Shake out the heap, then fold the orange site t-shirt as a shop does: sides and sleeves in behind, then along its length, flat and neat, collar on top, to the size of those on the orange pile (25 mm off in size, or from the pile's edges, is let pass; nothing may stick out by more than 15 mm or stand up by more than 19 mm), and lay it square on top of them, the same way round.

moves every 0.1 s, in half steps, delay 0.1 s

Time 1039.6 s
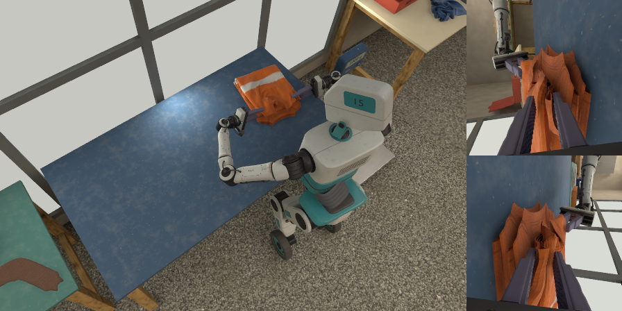C561 R598906577411525461473404501037e713889553 L554907554581525554486596476037e509886443

R498498499 L500498500
R498494499 L502494501
R497492498 L501490503
R497490501 L501490503
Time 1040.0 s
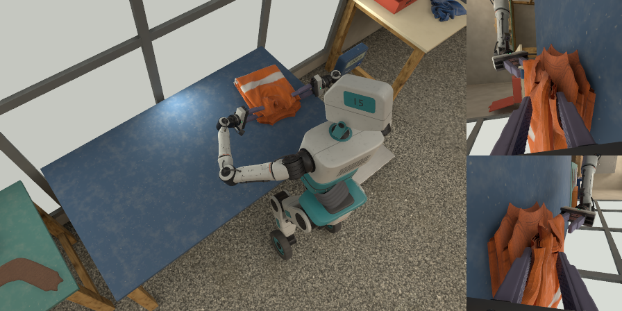C561 R597906577411526461472404501038e713888553 L554905554581526553486596475038e509885443

R499492502 L502494501
R499496502 L502496501
hold
hold
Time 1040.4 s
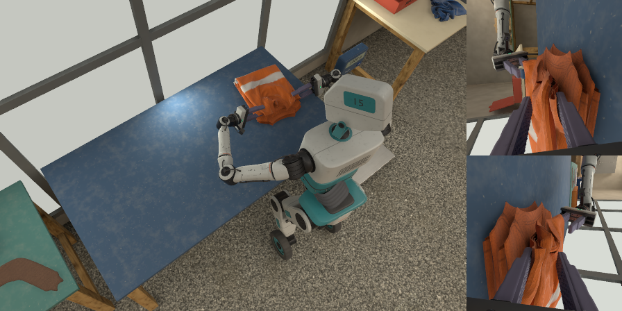C561 R597905577411526461472404501038e713888554 L554904554581526553486596475038e509885444

hold
R503500502 L497502498
R510502503 L491504495
R517502507 L487502490
R520500509 L482500487
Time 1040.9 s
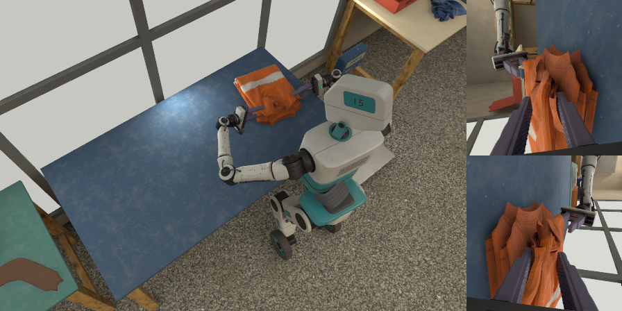C561 R599905578411526461472404501038e714888553 L552905553581526553486596475038e509885443

R522500510 L480500487502500501500
R524502511 L478502486
R525500512 L476502486
R524500511 L476500486
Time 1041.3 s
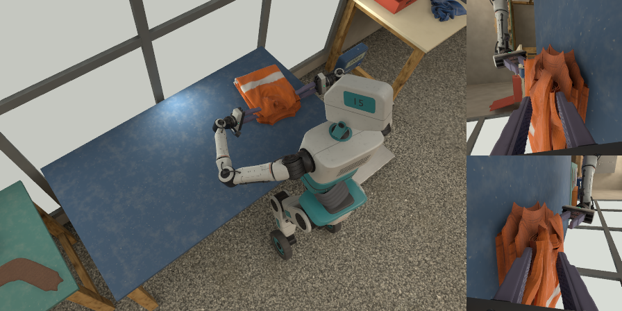C561 R604905581411526461472404501038e716887553 L547905550580526553485596476038e508884440

R524500511 L478498486e494488490
R524498511 L478498486499500502500
R524494511502500497500 L477494485497500505500
R521490512504500493500 L479490488495500504500
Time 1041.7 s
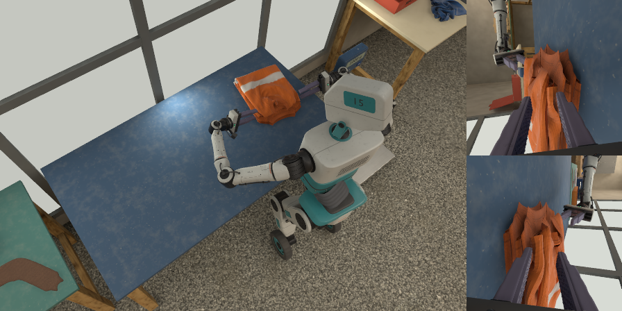C561 R609904583412527462471404501038e718885552 L543904547580528553484595475038e507881438

R514492508 L488492493496500503500
hold
hold
hold
R502496501496502495500 L496496500496498500500
